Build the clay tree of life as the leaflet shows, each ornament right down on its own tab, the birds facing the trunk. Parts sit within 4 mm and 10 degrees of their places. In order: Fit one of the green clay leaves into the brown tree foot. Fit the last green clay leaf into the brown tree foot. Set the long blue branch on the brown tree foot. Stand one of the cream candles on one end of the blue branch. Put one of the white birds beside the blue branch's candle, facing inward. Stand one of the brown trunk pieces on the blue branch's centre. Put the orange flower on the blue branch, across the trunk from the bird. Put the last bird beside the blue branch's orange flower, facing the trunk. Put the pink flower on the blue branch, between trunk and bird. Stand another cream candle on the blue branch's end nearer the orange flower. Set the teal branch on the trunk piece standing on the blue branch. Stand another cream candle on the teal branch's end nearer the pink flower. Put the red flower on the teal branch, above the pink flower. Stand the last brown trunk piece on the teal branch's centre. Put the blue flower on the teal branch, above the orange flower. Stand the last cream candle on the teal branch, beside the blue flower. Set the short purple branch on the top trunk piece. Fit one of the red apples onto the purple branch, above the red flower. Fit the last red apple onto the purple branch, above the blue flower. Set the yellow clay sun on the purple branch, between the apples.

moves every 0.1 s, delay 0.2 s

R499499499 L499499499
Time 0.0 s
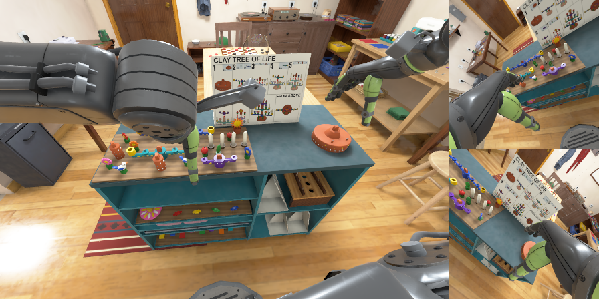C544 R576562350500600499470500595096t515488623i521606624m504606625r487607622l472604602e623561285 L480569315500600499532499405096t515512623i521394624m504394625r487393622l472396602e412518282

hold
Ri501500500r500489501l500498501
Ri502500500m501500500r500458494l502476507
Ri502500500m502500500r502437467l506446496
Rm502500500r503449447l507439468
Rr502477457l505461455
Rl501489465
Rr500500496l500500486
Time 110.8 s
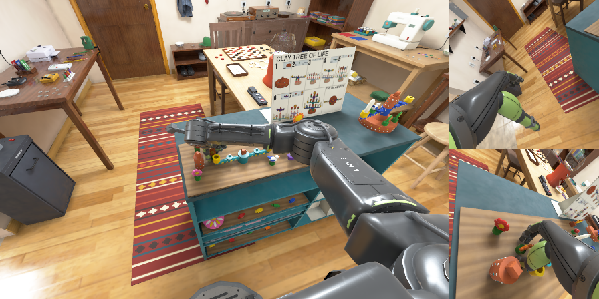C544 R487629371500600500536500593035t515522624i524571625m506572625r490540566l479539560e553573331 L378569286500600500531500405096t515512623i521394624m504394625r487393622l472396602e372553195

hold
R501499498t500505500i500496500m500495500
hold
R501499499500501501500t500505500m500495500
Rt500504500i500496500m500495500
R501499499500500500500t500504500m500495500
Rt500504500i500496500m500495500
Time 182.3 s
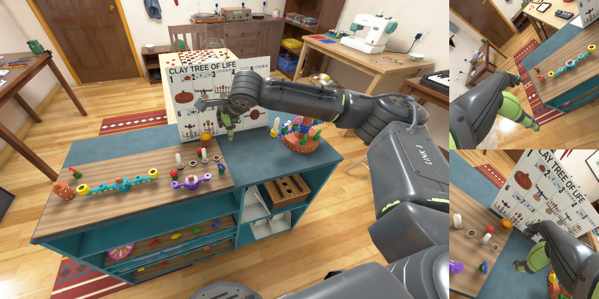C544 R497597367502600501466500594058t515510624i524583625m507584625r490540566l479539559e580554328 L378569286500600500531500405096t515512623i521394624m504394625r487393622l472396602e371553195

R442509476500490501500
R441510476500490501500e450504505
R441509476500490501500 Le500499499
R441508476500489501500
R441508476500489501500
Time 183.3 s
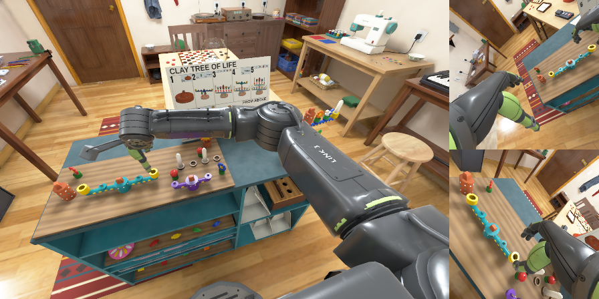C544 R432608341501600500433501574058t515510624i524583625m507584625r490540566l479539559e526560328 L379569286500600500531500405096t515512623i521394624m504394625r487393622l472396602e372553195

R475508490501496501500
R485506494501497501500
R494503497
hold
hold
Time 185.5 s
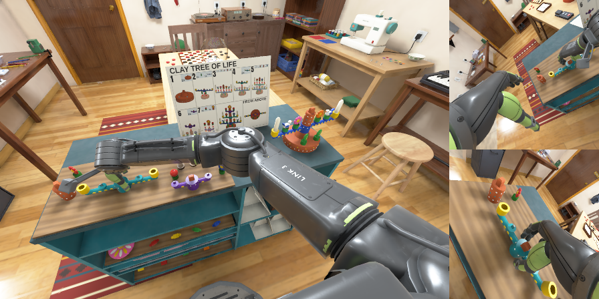C544 R414625335500600500426500567054t515513624i524581625m507582625r490540566l479539560e510569319 L379568286500600500531500405096t515512623i521394624m504394625r487393622l472396602e372553196

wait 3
Rt500505500i500495500m500495500
hold
Rt500505500i500495500m500495500
Rt500504500i500495500m500495500
Rt500504500i500495500m500495500
Rt500504500i500495500m500495500
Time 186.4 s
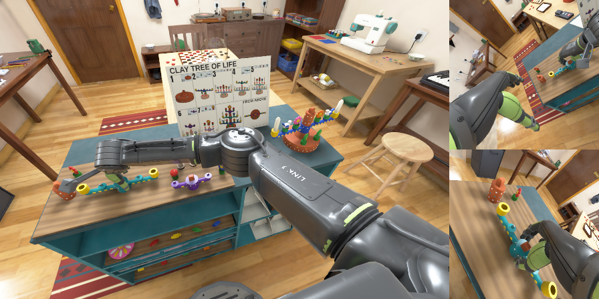C544 R414625335500600500426500567045t515517624i524576625m507577625r490540566l479539560e510569319 L379568286500600500531500405096t515512623i521394624m504394625r487393622l472396602e372553196

Rt500504500i501500500m500495500
Rt500501500i500499500m500499500
Rt501510498i499495499m500495498r500500499l500500499
Rt501519496i498489498m499491497r500500497l501500497
Ri499490498
Rt501518496i499489498m499490497r500500497l501501497
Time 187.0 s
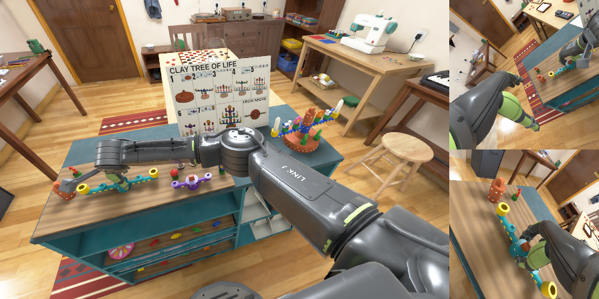C544 R414625335500600500425500567036t515521624i524572625m507572625r490540566l479539559e510569319 L379568286500600500531500405096t515512623i521394624m504394625r487393622l472396602e372553196

Rm500491497r500500497l501500497
hold
Rt502519496i499490498r500500497l500500498
hold
Rr500500497l500500498
R503488500
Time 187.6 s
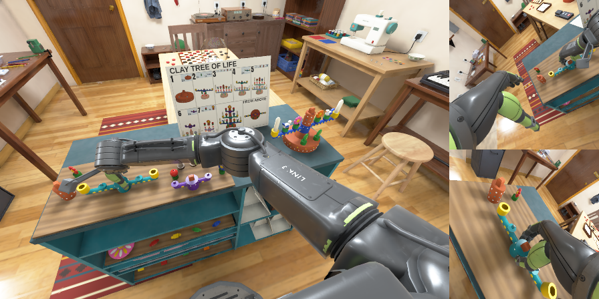C544 R414625335500600500426500567035t515522625i524571625m506571625r491540560l479539554e510569319 L379568286500600500531500405096t515512623i521394624m504394625r487393622l472396602e372553196

R506470501r499501498l500501498e502483505
R518459505t501520495m500491497e517476513
R537459512500499500500t502522494i499488497m500489497
R552467518t502525493i498487497m500488496r500501499l500501499
R559473522499499500500t502526492i498486496
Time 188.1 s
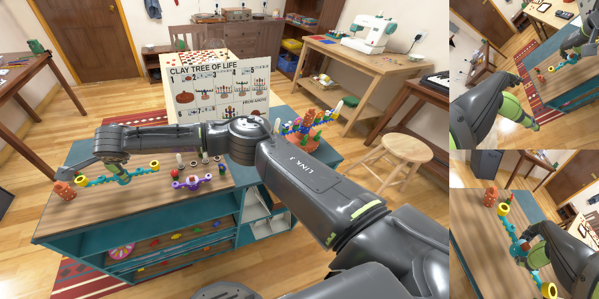C544 R420613337500600501425500567034t515522625i524571626m506571625r490541557l479540552e514563323 L379569286500600500531500405096t515512623i521394624m504394625r487393622l472396602e372553196

R560479522r500502499l500501499e555492515
R561481522499499500500e558489511
R561482521500498500500 Le500501499
R562484521
R562481522
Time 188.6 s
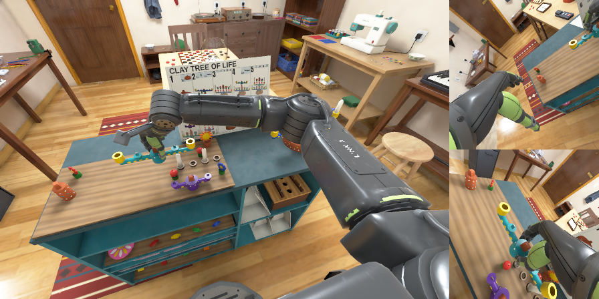C544 R450600348499600500424499565034t515522624i524571625m507571625r490542556l478542551e543556332 L379568286500600500531500405096t515512623i521394624m504394625r487393622l472396602e372552195

R562484522499499499500
R561482522499498499500
R561482521
R561483522500499500500
R561483522500499500500
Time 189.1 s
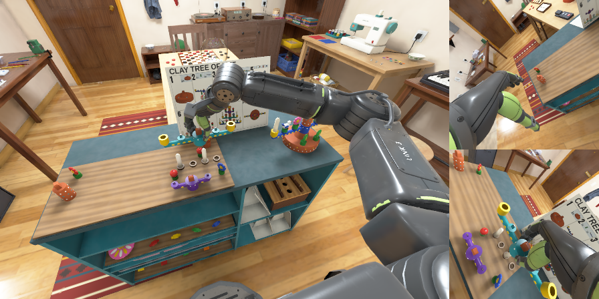C544 R482592361500600500423500563034t515522624i524571625m507571625r490543556l478542551e573554330 L378569286500600500531500405096t515512623i521394624m504394625r487393622l472396602e371553195

R560483521500499500500e536495482
R561482521499499500500e532494481 Le500499499
R560482522499499500500e527496482
R560483522500499500500e523497483
R560483521500498500500e518495485
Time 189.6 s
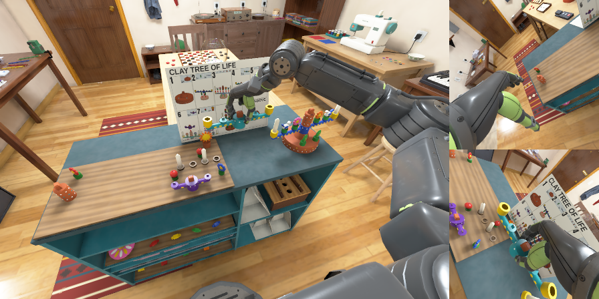C544 R515584373500600500422500562034t515522624i524571625m507571625r490543556l478542551e594553320 L378570286500600500531500405096t515512623i521394624m504394625r487393622l472396602e371553195

R560482521
R560483520500499500500
R559482521501499500500
R560484521500499499500
R560484521500499499500
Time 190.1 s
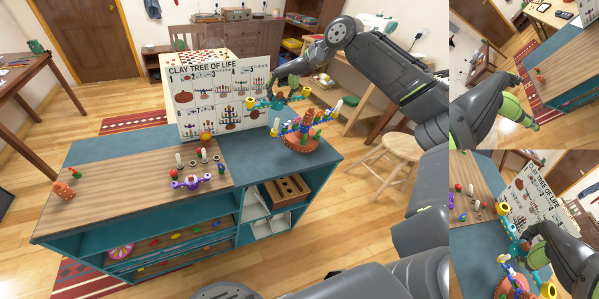C544 R547575386499600500420500560034t515522624i524571625m507571625r490543556l478542551e603551313 L378568286500600500531500405096t515512623i521394624m504394625r487393622l472396602e371553195

R557489520500498500500
R552497519
R540508514e488493509
R524519508e496500503
R511522504
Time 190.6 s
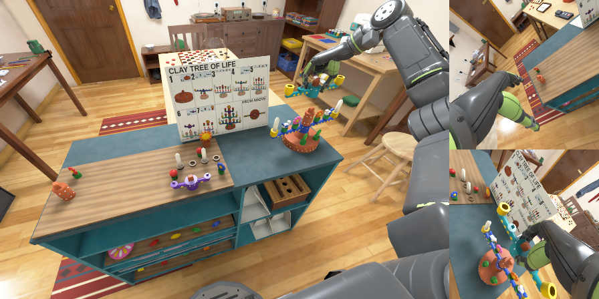C544 R577571398499600499419499559034t515522624i524571625m507571625r490543556l478542551e599547316 L378568286500600500531500405096t515512623i521394624m504394625r487393622l472396602e371553195

R503517501501500499500
R500510499
R500505499
R500502499
R499502499
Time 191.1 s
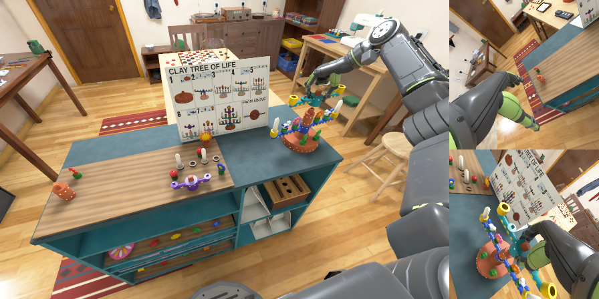C544 R582581399500600500419500558034t515522624i524571625m507571625r490543556l478542551e599550316 L378569286500600500531500405096t515512623i521394624m504394625r487393622l472396602e371553195

R499501499
R500500499
hold
R500499499
hold
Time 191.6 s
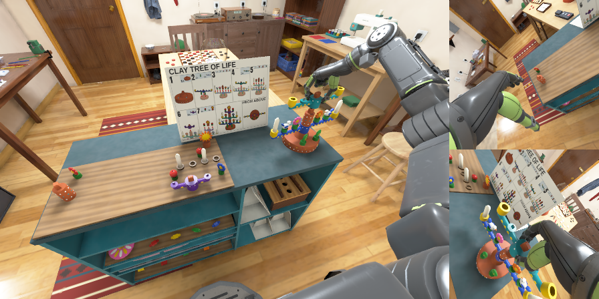C544 R582583400500600500419500558034t515522624i524571625m507571625r490543556l478542551e600551316 L378569286500600500531500405096t515512623i521394624m504394625r487393622l472396602e371553195

hold
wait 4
R499498498
hold
R499498498
hold
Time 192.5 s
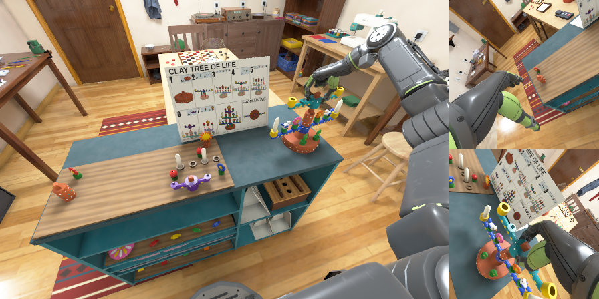C544 R581583399500600500419500558034t515522624i524571625m507571625r490543556l478542551e600551316 L378569286500600500531500405096t515512623i521394624m504394625r487393622l472396602e371553195

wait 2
R500499498500499499500
R500501498500498499500
R499502499
R500502499
R500502499
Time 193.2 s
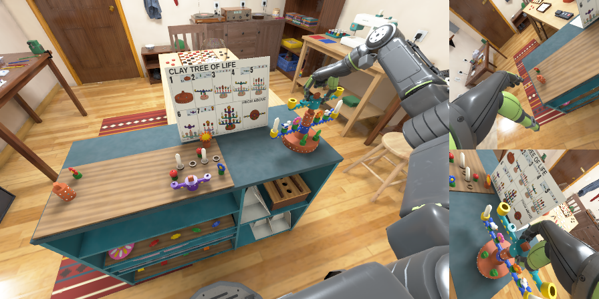C544 R581584399501600500418501557034t515522624i524571625m507571625r490543556l478542551e600551316 L378569286500600500531500405096t515512623i521394624m504394625r487393622l472396602e371553195

R500503499
R500503499
R500503498
R500503498
R500503499
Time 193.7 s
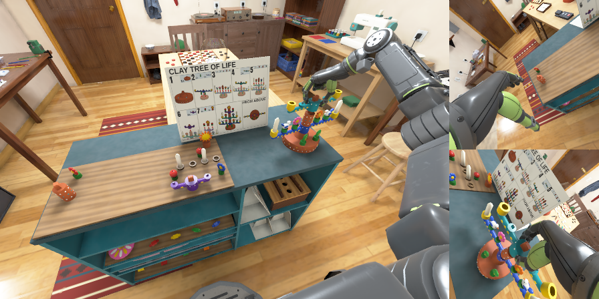C544 R581586399501600500418501557034t515522624i524571625m507571625r490543556l478542551e600552316 L378569286500600500531500405096t515512623i521394624m504394625r487393622l472396602e371553195

R500503499
R500503499
R500503499
R500503499
hold
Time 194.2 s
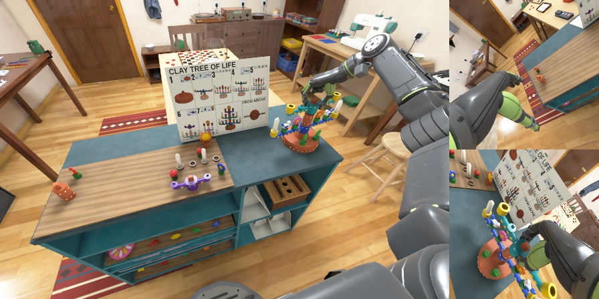C544 R581589399501600500418501557034t515522624i524571625m507571625r490543556l478542551e601554315 L378569286500600500531500405096t515512623i521394624m504394625r487393622l472396602e371553195

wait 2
R500499499t501525493
R500501499
hold
R500501499
hold
R500501499
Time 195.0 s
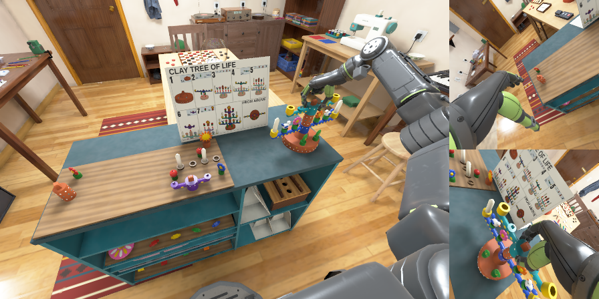C544 R581590399501600500418500557034t515522624i524571625m507570625r490543556l478542551e601555315 L378569286500600500531500405096t515512623i521394624m504394625r487393622l472396602e371553195

hold
hold
R500498499
hold
R500499500
hold
R500498499
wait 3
Rt501518495i499491498m499491497
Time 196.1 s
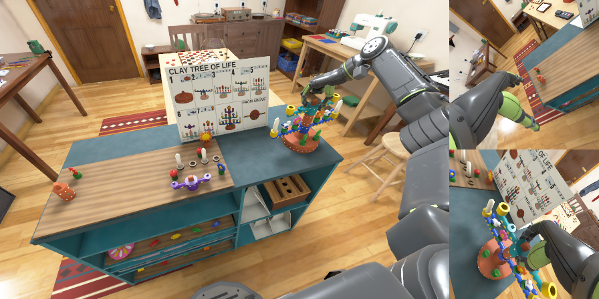C544 R581590399501600500418501557034t515522624i524571625m507570625r490543556l478542551e600554315 L378569286500600500531500405096t515512623i521394624m504394625r487393622l472396602e371553195

Rt500505499i500497499m500497499
Rt500499500i500501500m500501500
Rt500497500i500504500m500504500
R500499498t500495500i500506500m500506500
Rt500493500i500508500m500508500r500498503l500499501
R500499499t500495500i500504500r500498506l500498505
Rt500498500m500503500r500499504l500498504
Rr500500503l501499506
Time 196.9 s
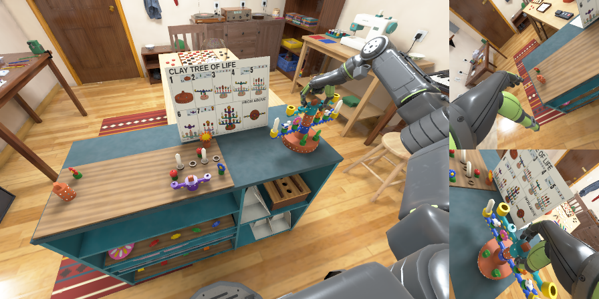C544 R581590399501600500418501557049t515514624i524579625m506578625r490541558l478541551e601554315 L378569286500600500531500405096t515512623i521394624m504394625r487393622l472396602e371553195

Rr500500502
Rl501500504
Rr500500502l500500502
Rr500500502
R500495499t501507500i500495500m500493500r500500503
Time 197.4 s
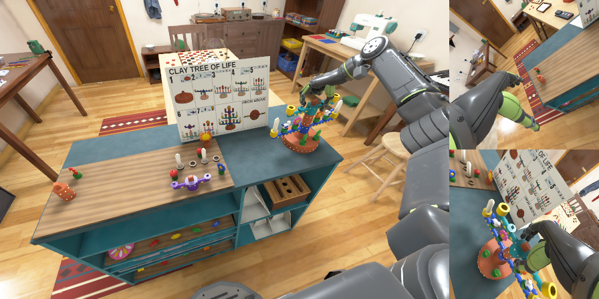C544 R581590399501600500418501557051t514514624i524579625m506580625r490541563l479539559e601554315 L378569286500600500531500405096t515512623i521394624m504394625r487393622l472396602e371553195

R500480499t501511500m500489500
R496465497t500505500i500495500m500495500
R482459493500498500500t500504500i500495500m500495500
R466463488500495500500t500503500i500495500m500498500
R453480484500493500500t500503499i500499500m500497499
R445498481500491500500t501512497i499495499m500494498r500500498l501500498e503505498
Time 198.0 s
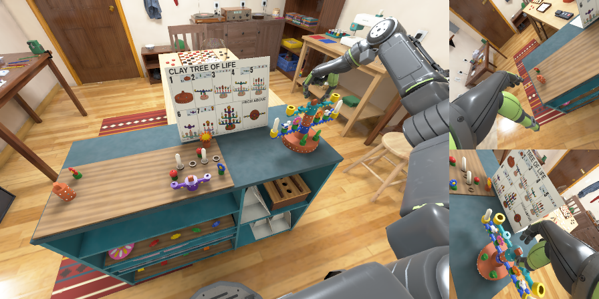C544 R578578398500600500417500556036t515521624i524573625m506572625r490541566l478539559e599550316 L378569286500600500531500405096t515512623i521394624m504394625r487393622l472396602e371553195

R443510480500490500500t500504499i499498499m500497499r500499500l501500500e502506499
R443514481500490500500t500509498i499495499m500496499r500500498l500500498
R442516481500490501500t499494502i500501501m500504501r500500501l500500501
R442517480500489501500i501502501
R443516480500489500500
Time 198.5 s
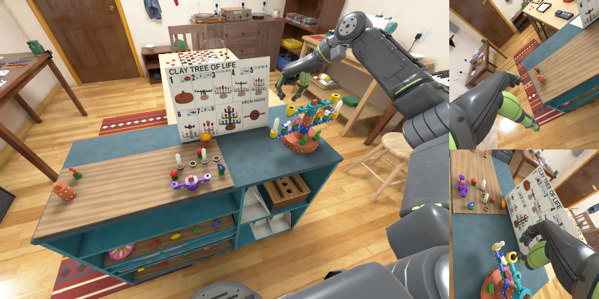C544 R550577389501600500409501542021t516530623i523567624m506566624r490540565l479539558e600552316 L378569286500600500531500405096t515512623i521394624m504394625r487393622l472396602e371553195

R443515481500490500500e482507512
R442516481499490501500e479504513
R443516481499490501500
R444515481500490501500
R444517481500490500500
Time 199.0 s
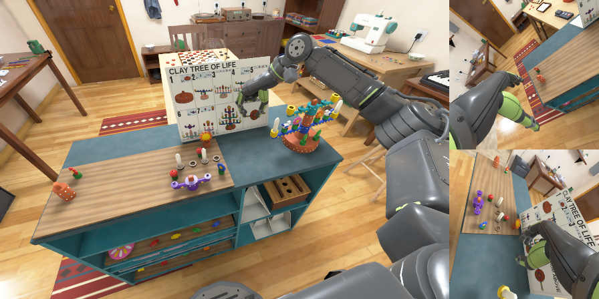C544 R518586378501600500403501523030t515524625i524569625m506570625r490540566l479539559e591556322 L378569286500600500531500405096t515512623i521394624m504394625r487393622l472396602e371553195

R447519482501490500500
R451520483501491501500
R461522486500492501500e474509507
R471523489500494500500
R485523494
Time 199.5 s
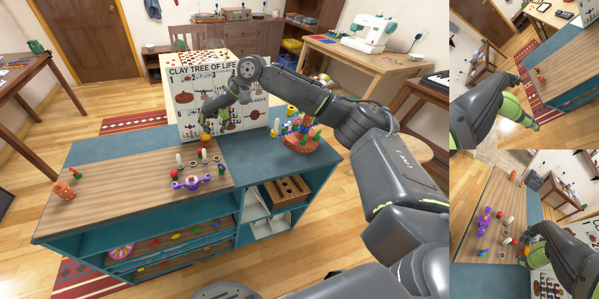C544 R488597368500600500400500505030t515524625i524569625m506570625r490540566l479539559e574561329 L378569286500600500531500405096t515512623i521394624m504394625r487393622l472396602e372553195

R496520498
R501511500500500501500
hold
R501498499
hold
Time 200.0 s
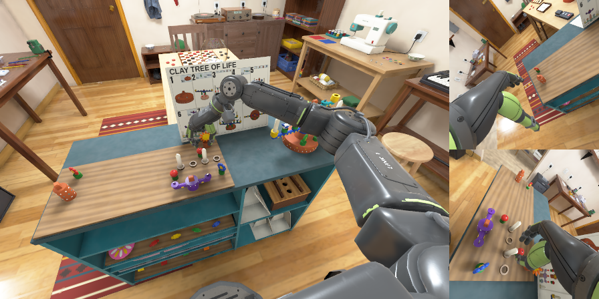C544 R480608365501600500400501499030t515524625i524569625m506570625r490540566l479539559e568566330 L378569286500600500531500405096t515512623i521394624m504394625r487393622l472396602e372553195

hold
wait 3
R502499500
hold
R502500500
hold
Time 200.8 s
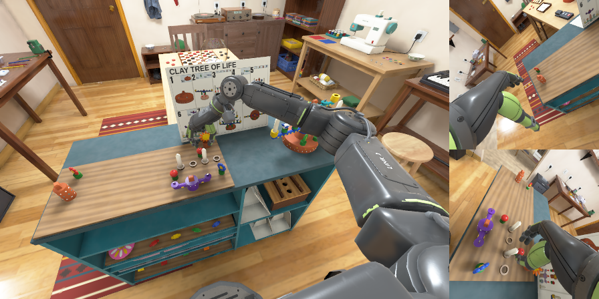C544 R480607365500600500400500499030t515524625i524569625m506570625r490540566l479539559e568566330 L378569286500600500531500405096t515512623i521394624m504394625r487393622l472396602e372553195

hold
R501500499t500502500i500499500m500499500
R502510499t501505499
R502522499t501509498i499497499m500497499r500500498l500500499
R502528499t500502500i500499500m500499500r499500500l500499500
R501526499t500504500i500498500m500498500r500500499l500500499
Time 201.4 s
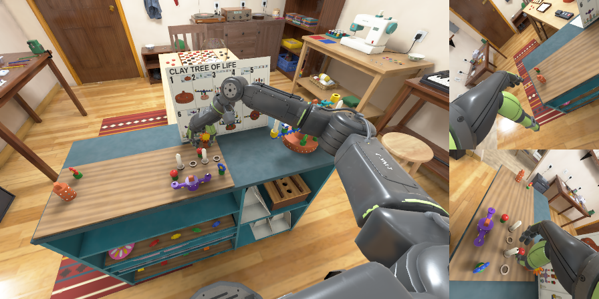C544 R480609365500600500400500499028t515526624i524569625m506569625r490540566l479539559e569567330 L378569286500600500531500405096t515512623i521394624m504394625r487393622l472396602e372553195

R501521499t499495501i500500501m500500501r500500501l500500501
R501515500
R501508500
hold
hold
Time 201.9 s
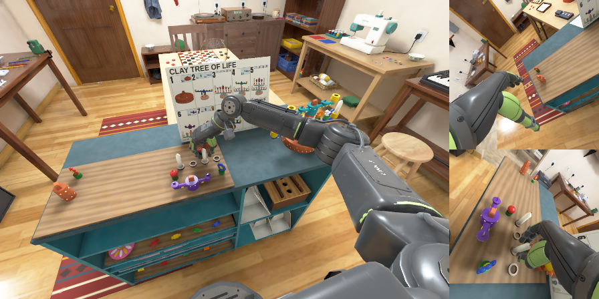C544 R481622365500600500400500499025t515528624i524567626m506567625r490540566l478539559e568573328 L378569286500600500531500405096t515512623i521394624m504394625r487393622l472396602e372553195

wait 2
R501499499t500505500i500494500m500495500
hold
R501499499t500505500i500493500m500495500
Rt500504500i500493500m500495500
Rt500504500i500493500m500495500
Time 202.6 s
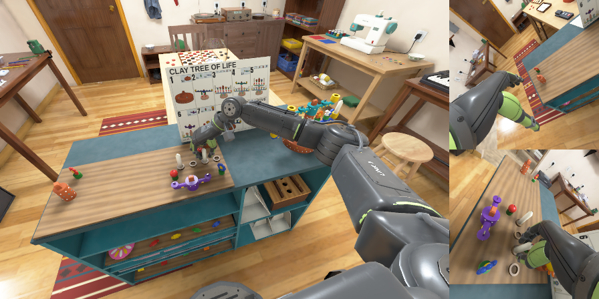C544 R481623365500600500400500499018t515530624i523562626m506563625r490540566l478539560e568574328 L378569286500600500531500405096t515512623i521394624m504394625r487393622l472396602e372553195

R501499499t500504500i500493499m500494500
Rt500501500m500499500
Rt501507498m500497498l501500499
Rt502514496i499495498m499495497r500500497l501500497
Rt502518494i498493497m499493496
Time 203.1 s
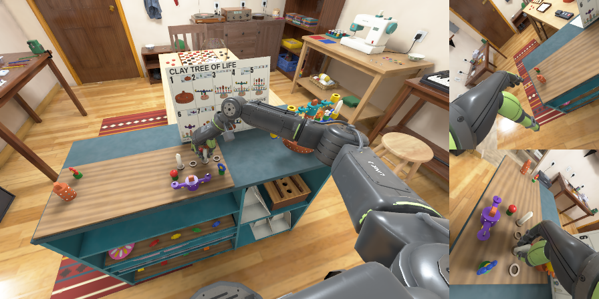C544 R480623364500600500400500499010t515532625i524555626m507559626r490540566l478539560e568574328 L378569286500600500531500405096t515512623i521394624m504394625r487393622l472396602e372553195

Rt502516494r500500497
Ri498492497m500491496r500500497l501500498
Rl501501498
Rr500500497l501501498
R502496500t501515495r500500497l500500498
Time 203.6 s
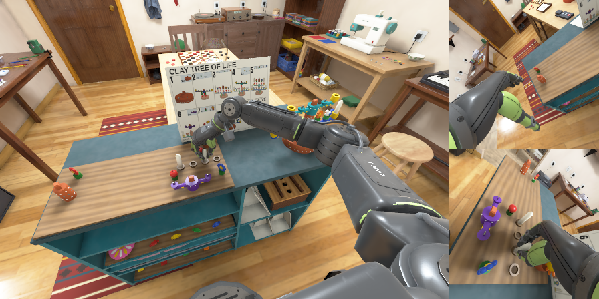C544 R481623364500600500400500499006t515535624i524554625m506559625r490540562l479539556e568574328 L378569286500600500531500405096t515512623i521394624m504394625r487393622l472396602e372553195

R510483502e508488501
R520469504r500501497l500500498
R535462508500502500500
R546461512
R552462514500502500500r499501499l500501499
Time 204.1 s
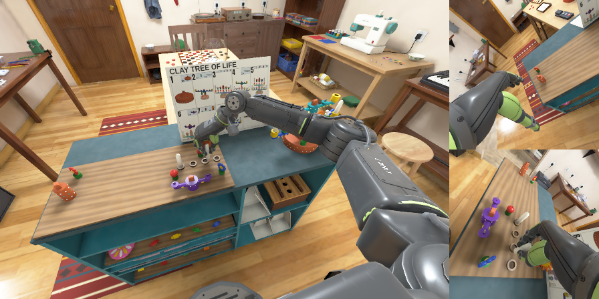C544 R485616366500600500400500499006t515535624i524554625m506559625r490540558l479540553e572569328 L378569286500600500531500405096t515512623i521394624m504394625r487393622l472396602e372553195

R553464514500502500500
R553465514499502500500
R552465514499502500500r500502499l500501499e521482491
R553465514500502500500
R553465514500502500500
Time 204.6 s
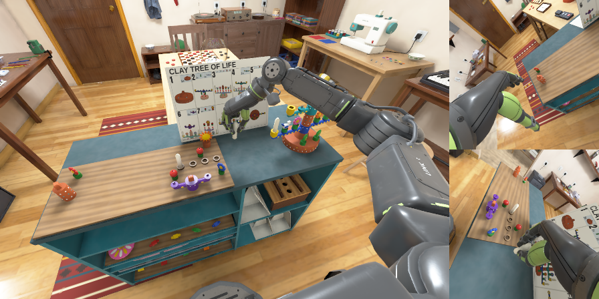C544 R511597374500600500400500503006t515535624i524554625m506559625r490542557l478541552e587562324 L378569286500600500531500405096t515512623i521394624m504394625r487393622l472396602e371553195

R553465514
R552467514500502500500
R548469512
R543473511
R536479509499501499500e495483502
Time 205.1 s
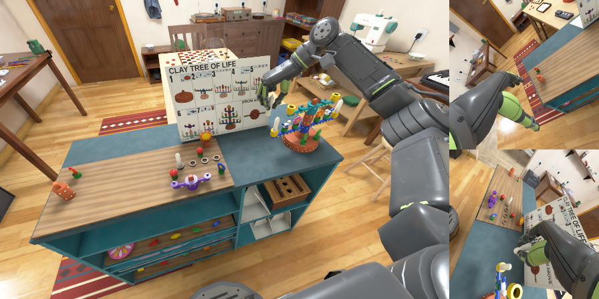C544 R539578382499600500400499507006t515535624i524554625m506559625r490543556l478542551e594553320 L378568286500600500531500405096t515512623i521394624m504394625r487393622l472396602e371553195

R529486507
R518496505500501499500
R509504502
R503506500
R501505500
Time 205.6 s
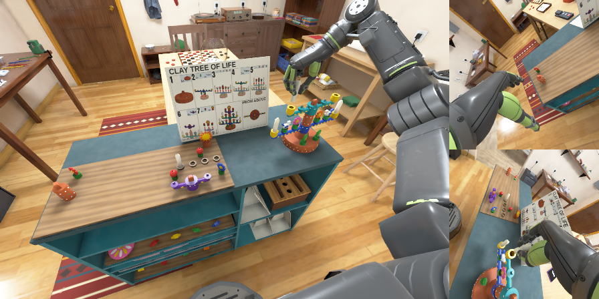C544 R557569387500600499400500509006t515535624i524554625m506559625r490543556l478542551e592547321 L378569286500600500531500405096t515512623i521394624m504394625r487393622l472396602e371553195

R500503499
R500502499
hold
R500501499
hold
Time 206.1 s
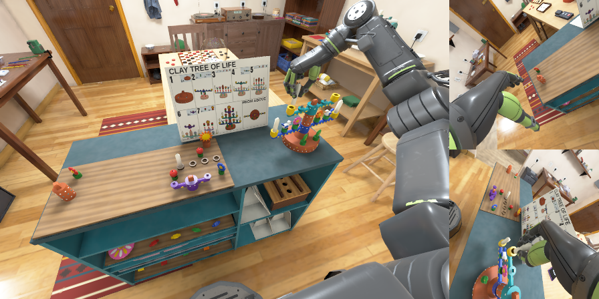C544 R558572388500600499400500509006t515535624i524554625m506559625r490543556l478542551e593548321 L378569286500600500531500405096t515512623i521394624m504394625r487393622l472396602e371553195

R501500499
hold
hold
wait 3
R499499498
hold
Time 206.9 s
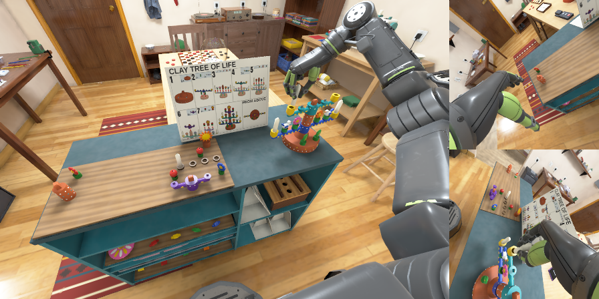C544 R558573388500600499400500509006t515535624i524554625m506559625r490543556l478542551e593548321 L378569286500600500531500405096t515512623i521394624m504394625r487393622l472396602e371553195

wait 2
R500500499
R499502499
R499503499499500500500
R500503499
R500503499
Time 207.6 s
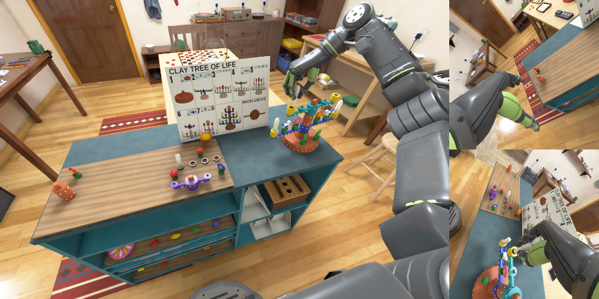C544 R557574387500600499400500509006t515535624i524554625m506559625r490543556l478542551e593549321 L378569286500600500531500405096t515512623i521394624m504394625r487393622l472396602e371553195

R500503499
R500504499
R500504499
R500504499
R500504500500501500500
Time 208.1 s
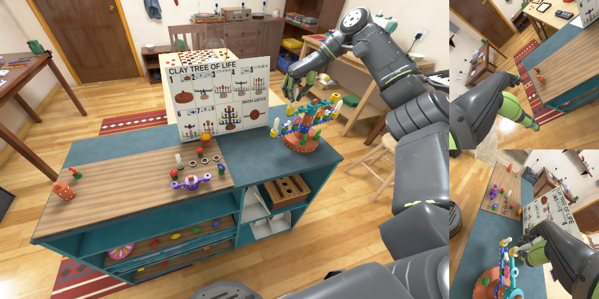C544 R557576387500600498400501509006t515535624i524554625m506559625r490543556l478542551e593550320 L378569286500600500531500405096t515512623i521394624m504394625r487393622l472396602e371553195

R500504500
R500504500501501500500
R500503500
hold
hold
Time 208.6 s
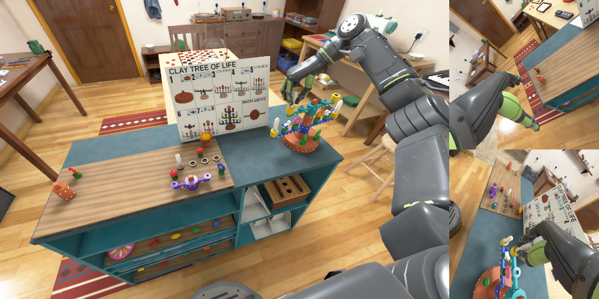C544 R557579388500600499401501511006t515535624i524554625m506559625r490543556l478542551e594551320 L378569286500600500531500405096t515512623i521394624m504394625r487393622l472396602e371553195

hold
Rt501508498i499496499m500495498
Rt500500501i500499500m500499500
Rt500498500i500502500m500502500
Rt500496500i500505500m500504500
Rt500493499i501512499m500508499r500499502l500499501
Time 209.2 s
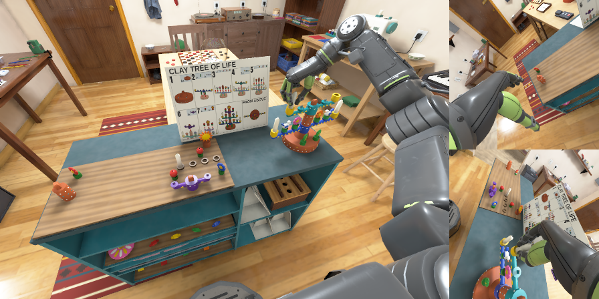C544 R557579388500600499401500511009t515533625i524554626m506560626r490543556l478542551e594552320 L378569286500600500531500405096t515512623i521394624m504394625r487393622l472396602e371553195

Rt500493500i500513500m500507500r500497504l501497503
Rt500497500i499508500m500504500r500499505l500499504
Ri499502500r500499503l500499503
Rm500499500r500500502l500501504
Ri500499500r500500502l501499504
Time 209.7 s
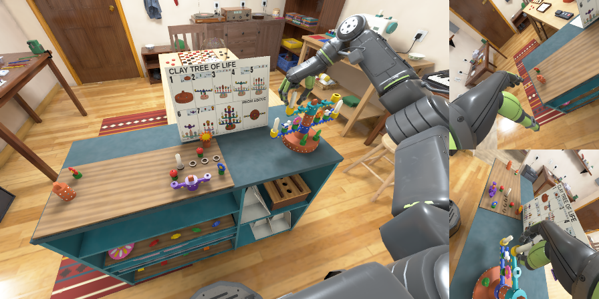C544 R557579388500600499401501511026t514526624i524567625m506567625r490541560l478540554e594552320 L378569286500600500531500405096t515512623i521394624m504394625r487393622l472396602e371553195

Rr500500502l501499504
Rr500500502
Rr500500502
R500491498r500500502
R500478498r500500502
R500466499
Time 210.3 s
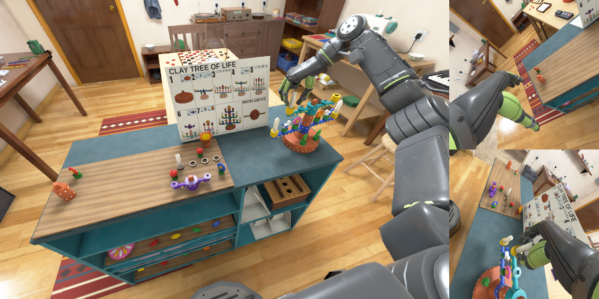C544 R557579388500600499401501511025t515527624i524566625m506566625r490541564l479539559e594551320 L378569286500600500531500405096t515512623i521394624m504394625r487393622l472396602e371553195

R500460499r500499501
R500461498
R501466498
R501476498
R501489499
